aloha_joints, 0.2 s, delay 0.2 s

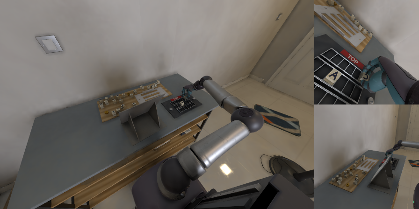R joints 92 66 73 71 -39 49 -40, 481 -457 790, 4 -2 -100, 100 6 4, 18, tips 15 29 124, 23 63 125, 6 62 125, -11 42 56, -22 41 51. Torso joints 480. Base. Head -31 44. Camera 11 109 1369, 61 -36 -70, -51 -86 0
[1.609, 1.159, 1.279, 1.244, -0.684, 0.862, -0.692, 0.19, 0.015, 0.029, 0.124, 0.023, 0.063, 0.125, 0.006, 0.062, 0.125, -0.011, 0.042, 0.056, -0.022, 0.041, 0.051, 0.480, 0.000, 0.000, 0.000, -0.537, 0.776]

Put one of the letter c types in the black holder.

[1.609, 1.125, 1.316, 1.217, -0.675, 0.919, -0.676, 0.28, 0.015, 0.025, 0.124, 0.023, 0.067, 0.125, 0.006, 0.066, 0.125, -0.011, 0.043, 0.056, -0.021, 0.041, 0.052, 0.480, 0.000, 0.000, 0.000, -0.536, 0.776]
